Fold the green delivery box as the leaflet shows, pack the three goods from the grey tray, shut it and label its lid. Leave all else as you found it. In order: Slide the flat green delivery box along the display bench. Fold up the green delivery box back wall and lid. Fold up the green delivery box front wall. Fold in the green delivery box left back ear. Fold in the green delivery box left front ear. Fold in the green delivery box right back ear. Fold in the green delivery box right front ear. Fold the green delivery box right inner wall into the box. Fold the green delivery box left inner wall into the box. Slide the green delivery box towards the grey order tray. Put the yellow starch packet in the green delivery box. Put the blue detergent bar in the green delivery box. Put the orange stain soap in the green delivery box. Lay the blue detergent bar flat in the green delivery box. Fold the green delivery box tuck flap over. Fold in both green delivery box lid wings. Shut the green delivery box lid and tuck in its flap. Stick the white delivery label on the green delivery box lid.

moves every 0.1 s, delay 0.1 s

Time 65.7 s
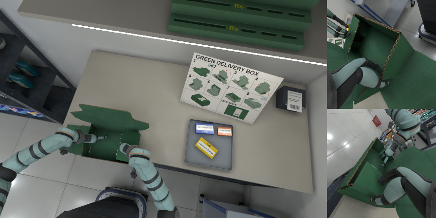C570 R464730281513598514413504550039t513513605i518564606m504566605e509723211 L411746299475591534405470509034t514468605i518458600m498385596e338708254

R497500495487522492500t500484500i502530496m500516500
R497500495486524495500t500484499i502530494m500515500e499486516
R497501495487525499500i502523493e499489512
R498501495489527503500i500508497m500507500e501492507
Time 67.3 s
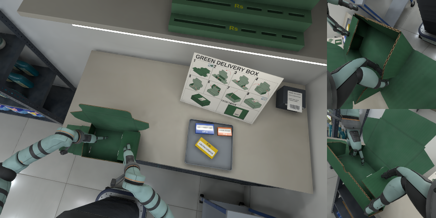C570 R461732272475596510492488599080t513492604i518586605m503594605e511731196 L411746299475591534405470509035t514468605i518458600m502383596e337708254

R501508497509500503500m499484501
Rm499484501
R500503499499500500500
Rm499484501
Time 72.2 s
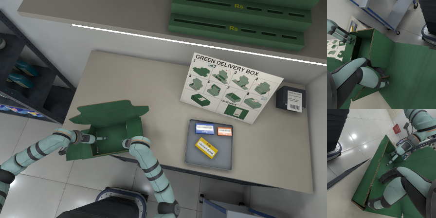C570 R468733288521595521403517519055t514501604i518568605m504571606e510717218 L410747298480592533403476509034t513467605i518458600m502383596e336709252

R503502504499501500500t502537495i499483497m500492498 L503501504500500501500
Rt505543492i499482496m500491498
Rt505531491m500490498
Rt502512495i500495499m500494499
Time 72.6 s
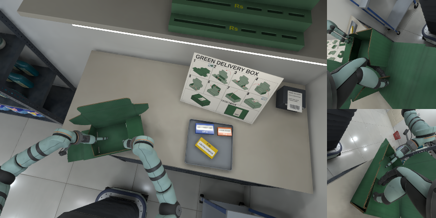C570 R470733289519595524402516514016t513530601i517553603m503563604e511716218 L411748299480592533403476509034t513467605i518458600m502383596e336710252

Rt501502500 L498498495500500501500m503500500
Rt498474507i501516504m500506502 Lm505500500
Rt498470507i501520503m500511502 Lm502500500
R500500500500500500500i501522503 Lm499500500
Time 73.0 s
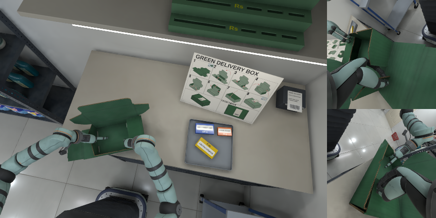C570 R469733289516596524402513514007t514535600i517551603m503559603e511717217 L411748299481592533403476509034t513467605i518458600m504383596e335710252

Rt500483502i500510501
Rt500487500i500502500
Rt501490500
Rt502492500i500498500
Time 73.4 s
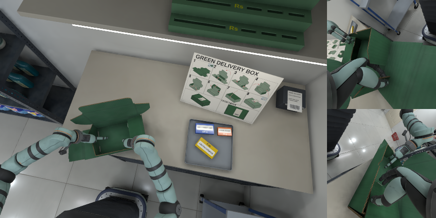C570 R469733289516596524402513514045t512512604i518571606m503568605e511717217 L411748299481593533403477509034t513467605i518458600m504383596e335710252

Ri500499500
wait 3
Rt503496501
hold
Rt503497500
R503499502496509505500
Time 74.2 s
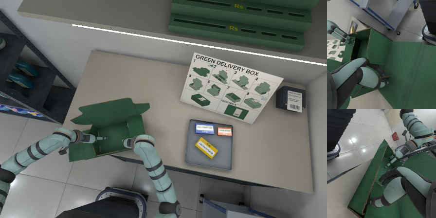C570 R469733289516596524402513514047t512509605i518569605m503568605e511716217 L411748299481593533403477509034t513467605i518458600m504383596e335710252

R505498505492521511500t503497500e496502499
R505497507492528513500t503498500e495505497
R505498507493530512500e497507495
R505499507494531510500t502499500e498507495
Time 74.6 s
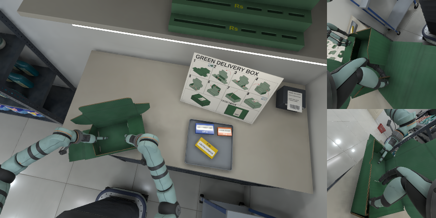C570 R470732291507599510410502543048t513508604i518569605m503568605e510717217 L411748299481593533403477509034t513467605i518458600m504383596e336709252

R505499507494531508500t502500500e497505496
R506500506493530507500e497504497
R507501505493530506500e497503499
R505502504491525503500t502500501e497499504
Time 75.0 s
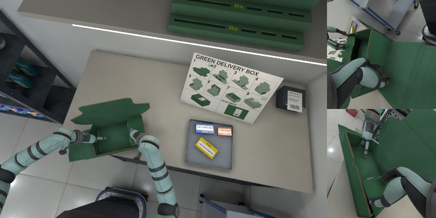C570 R472732294498600499437500578047t513509604i518569605m503568605e509719215 L411748299481592533403477509034t513467605i518458600m503383596e336709252

R503503504489518499500t502500501e496492511
R502500504487504494500t501501501e496482521
R503495504485489489500t499502500e494472529
R504495505489477487500t498501499m499500501
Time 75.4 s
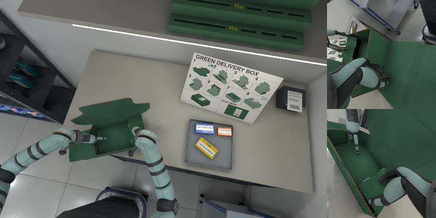C570 R473732295502598481451517585047t515509605i518569605m504568604e508715220 L411748299481592533403477509034t513467605i518458600m504383596e335709252

R504497505497468488500t498501499
R504499503503469492500
R504499501505476495500
R503500500506480496500m500502501
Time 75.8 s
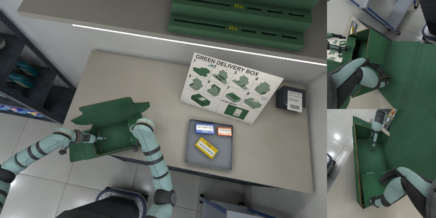C570 R475731298525596484424529558045t513510604i518569605m503567605e506707228 L411748299481592533403477509034t513467605i518458600m503383596e335709252

R503500500506481496500
R502501501505481497500
R502501501505481498500
R502501501506481499500m500502501
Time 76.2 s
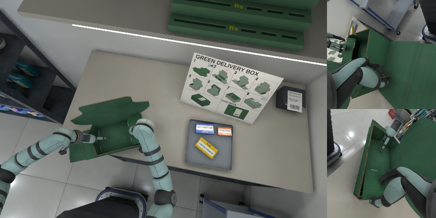C570 R477731299531595500411529536045t513510604i518569605m503568605e506707228 L411748299481592533403476509034t513467605i518458600m503383596e335710252

R503502501506481500500e496505499
R504504502506477504500
R504507504507472511500m500502501
R505510505506474516500i500499500
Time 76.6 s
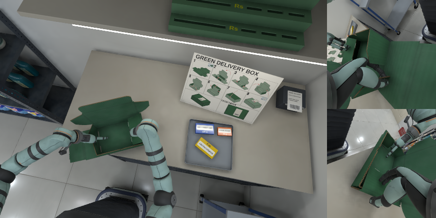C570 R477733301524595519403523507046t513510604i518569605m503569606e505709227 L411748299481592533403476509034t513467605i518458600m503383596e335709252

R506512504503479517500
R505512503501486514500m500499499
R503511501500492508500
R502507500500497503500i501499500
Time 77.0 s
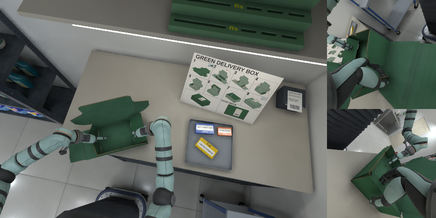C570 R479738303495597526402500481046t513510604i517569605m503569606e504708228 L411748299481592533403476509034t513467605i518458600m503383596e335709252

hold
hold
hold
R500503501500498500500t500501500m500499500
R500507502500496500500t500505500i500499500m500495500
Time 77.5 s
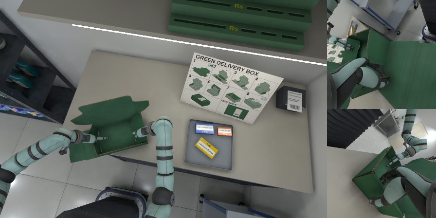C570 R479739303493596525402499479046t513510604i518569605m503569605e504708228 L411748299481592533403476509034t513467605i518458600m503383596e335709252

R499510501i500499500
R499511499500499499500t500505500i500499500m501500500
R500509499t500504500i499500500m500501500
R501507499t500504500i499500500
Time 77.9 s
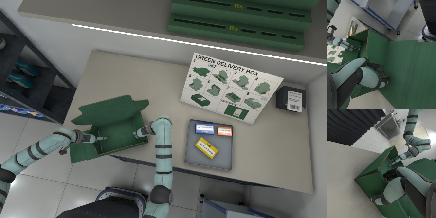C570 R478743304492597525403499475040t513515604i518569605m503566605e502707230 L411748299481592533403477509034t513467605i518458600m503383596e335709252

R501507499i500500501
R502506499t500503500i501500500
R501502501t500503500
R501500502t501512497i500491499m500495499
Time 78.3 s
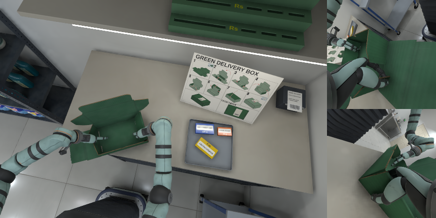C570 R479747304492597525403499475038t513518604i517570606m503568605e501708230 L411748299481592533403476509034t513467605i518458600m503383596e335709252

R501498503t502526491i499481497m500489498
R501498503t504535483i499473493m501485496
R500497503t503529485i499479494
R500497502t504531484i500476492m501485495
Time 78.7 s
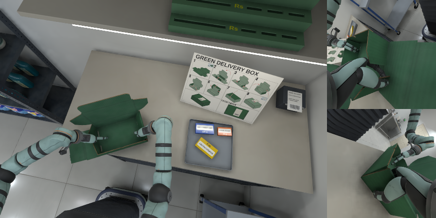C570 R479747306492597525403499475022t513528602i517562605m503562604e500706231 L411748299481592533403476509034t513467605i518458600m503383596e335709252

R501496501m500486496
R502496500t503527486i500479493m500487497
R503495500t503525486i499484494
R503495499t503526486i499483494m500491498 Lm501501501
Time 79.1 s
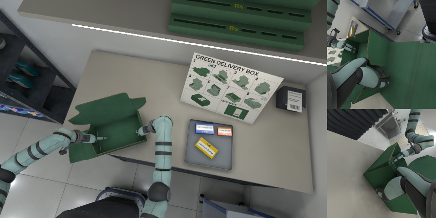C570 R480747307493597525403499475004t514536600i518552603m504553603e500704232 L411748299481592533403476509035t513468605i518458600m503382595e335709252

Rt503527484i498482492m500490496
R501497498t503528484i498481492m500488496 Lm502502502
Rt503528483i499480491m500487495 Lm502503503
Lm502504503
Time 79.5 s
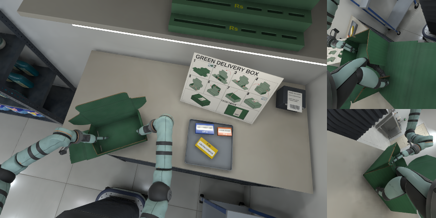C570 R481746307493597525403499475003t513536601i515552604m503553604e500704233 L411748299481593533403477509035t513467605i518458600m503382595e335710252

hold
hold
R500500498507500502500t504523488i504484494m502489495
R500502497514500504500t503519491i504487495m502491496
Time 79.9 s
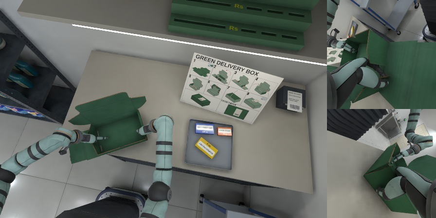C570 R481746307493597525403499475003t512536602i513552603m502553604e500704233 L411748299481593533403477509035t513467605i518458600m503382596e335710252

R501502496515500505500t502516493i502489496m501492496
R501504496513500504500t500514494i500492497
R501505497508500502500t499512495i499493498m500493497
R501509498t499511495i500494498m500494497
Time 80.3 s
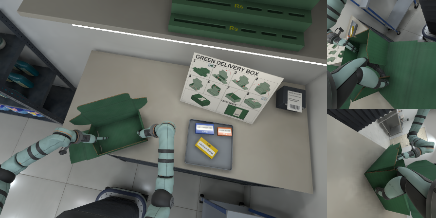C570 R481747307488590543403499475004t514535603i518552604m504553604e503713225 L411747299481592533403476509034t513467605i518458600m504384597e335709252

R501512499i500495498
R501514499t501513495i500494498m500496499
R502514499502499502500t502512495
R502513499i499495498m500497499
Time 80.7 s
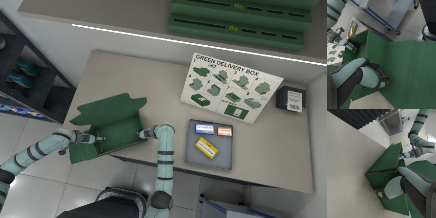C570 R480748307489589544403500476005t513534603i518551604m504552604e502713225 L410748299481592533403477509034t513467605i518458600m504384597e336709252

Rm500497499
hold
Ri500496499
R502511499t502512496
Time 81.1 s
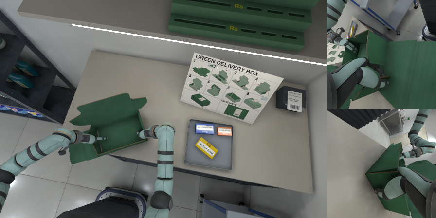C570 R480748307489589544403500476005t512534603i517551604m504552604e502713225 L410748299481592533403477509034t513467605i518458600m504384597e336710252

R502508499502497502500
R502504499502495502500 L501498501
R502500499502495502500 Lm499498498
R501497497501496502500 L501497500m497497497
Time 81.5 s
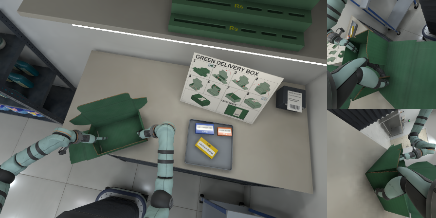C570 R480748307488589543404500473005t513534603i518551604m504552604e502713226 L410747299481593533403477509034t513467605i518458600m505384597e336709252

R498497488501501502500 Lm496497497
R495497477501507502500t501512495m500498499 L499498499m499499499
R493498471501510501500t501514494i500494498m500497499e503528469 Lm501501501
R492498471501510501500e500526470 L499498497
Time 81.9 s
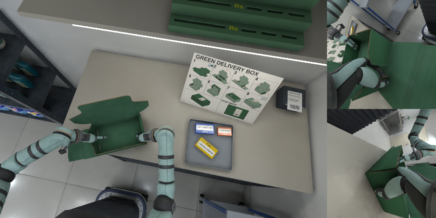C570 R479747301491589544402500479005t513533604i518551604m504552604e505718220 L410747300480592533403476509035t513467605i518458600m502381594e335709252

R491498473501510502500t500513495 L499499497
R491499474500510502500
R491499474500510501500 L500499498
R490499474500510501500 L501499497
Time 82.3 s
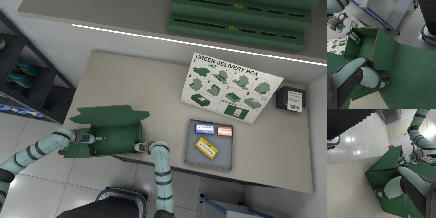C570 R476747289498589546400500496005t513533604i518551604m504551604e505728206 L410747299480592533403476509034t513467605i518458600m503382595e335709252

R489498474500510501500 L501499496
R489499474500510501500e492514474 L502499495
R490499475501509501500e490513476 L502499495
R491498479501508501500e491511479 L502499496
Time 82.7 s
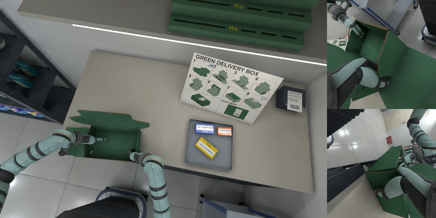C570 R472747278505589545401500512005t513533604i518551604m504551604e503735194 L411747297480592533403476509035t513468605i518458600m503382595e335709252

R493498486500506501500 L501499497
R497499493
R499499497
L500499499
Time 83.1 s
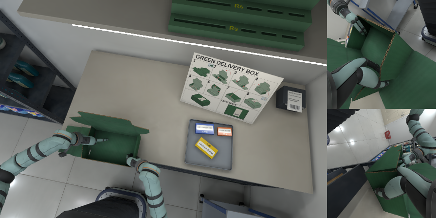C570 R469747273508589545402499520005t513533604i518551604m504551604e501738188 L411747297480592533403476509035t513468605i518458600m503382595e335709252

hold
hold
Rt500510496i499496499 Lt501489496i499510494
Rt500504499i500499500m500499500 L500498499t500496499i499504498
Rt500499500i500501500m500501500 L500497499t500501500i500499500
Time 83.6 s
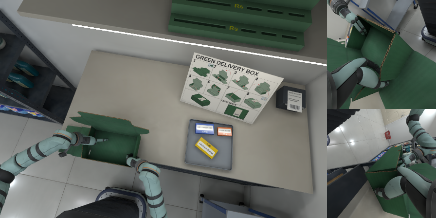C570 R469747273508589545402499519005t513533604i518551604m504552604e501738188 L411747297480592533403476509035t513468605i516458600m503382595e335709252

Rt500499500m500501500 L500497499t501501500i502499500
Rt500498500i500502500m500502500 L500497499t501502500i501498500
R500498499t500498500i500503500m500503500 L500497499t500502500i501498500
R500497499500499500500t500493500i500506500m500506500 L500497499t500508500i501489503m500508505
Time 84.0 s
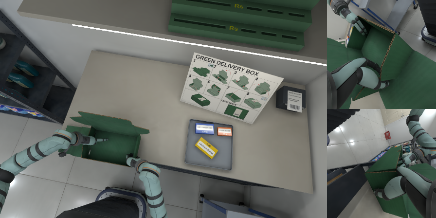C570 R469747273508589545402499519010t514530604i518553604m504553605e501738188 L411746297480592533403476509038t513470605i518456600m503382595e335709252

R500496499499499500500t499484500i500513501m500512501 L500495499499500499500t500510500i501486504m500514507
R500495499t499480500i500517501m500516501 L499481498494501498500t500514500i500485504m500517508
R499495499499500501500t499479500i500520501m500518500 L498466498489501497500t500511499i499490502m500516505
R499495499498500501500t500481500i500519500m500518500 L498459498486501496500i499493501m500513503
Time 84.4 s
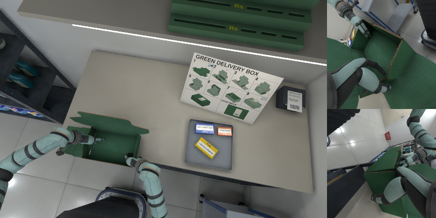C570 R469746273507590544402499518041t513514604i518568605m503567606e502737189 L411741296482594527403478512050t513482605i519441605m503398603e334707253

R500496500498500500500t500481500i500515499m500518500 L496461497487501494500m500511501
R500497501498501499500t500484499i500510499m500514500 L488475494491494488500m500508501
R500497501498501498500i500506499 L480490491494486483500m500507500
R499497501498501498500 L475497489495482480500i500499500m500506500e465522466
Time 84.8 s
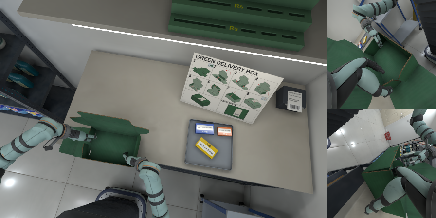C570 R469745274508591541402500519080t512492604i518587605m503588606e503736191 L408728294494599511401494508050t513486604i518436605m503411605e330699256

R499497501498501497500 L474498489496482480500m500505500e467525460
R500498502498501497500 L475499489496482480500m500505500
R501498502498501498500 L476500488496481480500m500505500
R501499502498501498500 L476500488496481480500m500505500
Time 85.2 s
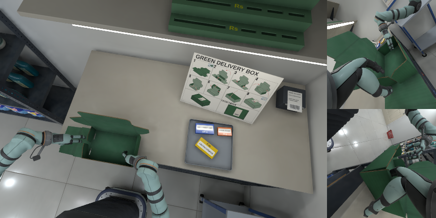C570 R469744275512592538402505520080t512490603i518589604m503590605e504735194 L398728289523597506405523481047t513487604i518435605m503418605e315708240

R501498502498501498500 L476499488496482480500m500504500
R501497501498501498500 L476500488496482480500m500504500
R500498501498501497500 L477501488495481481500m500504500
R500498502498501497500 L481503488490482483500m500505500
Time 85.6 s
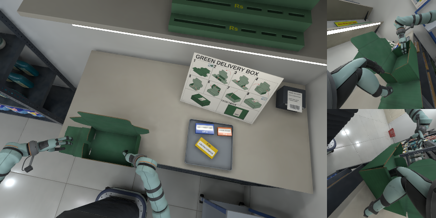C570 R470744276516593535403509522080t512489603i518589604m503590605e504734197 L388727285549587509425547454045t513487604i518435605m503423605e307717218

R501498502498501498500 L485506488485484485500m500505500e500510466
R501499502498501498500 L488507488482486487500m500505500e500507472
R501498502498501497500 L488507488481486487500m500505500
R501498502498501497500 L488506488481485486500m500504500
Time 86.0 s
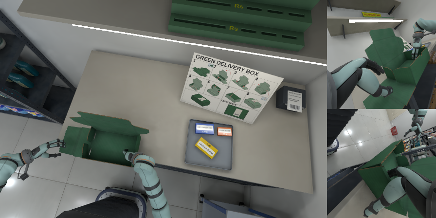C570 R470744277520593531403513523080t512489603i518589604m503590605e504732199 L382730280565576504450547427042t513487604i518435605m503429605e306721202

R501498501498501498500 L488506488481485486500m500504500
R500498501498501498500 L488506487482486487500m500504500
R500498502498501498500 L488506487482486487500
R501498502498501498500 L489508487481486486500
